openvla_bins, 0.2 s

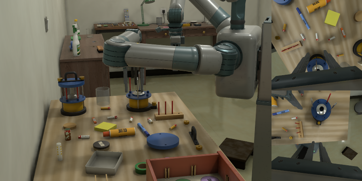R 199 -115 1951, 3 95 30, 8 -31 95, 20. L -7 -4 1884, 2 95 30, -100 0 9, 64. Base. Camera 688, -3 -96 -30

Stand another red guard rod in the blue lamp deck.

120 153 95 128 128 128 41 115 141 88 129 128 128 121 128 128 128
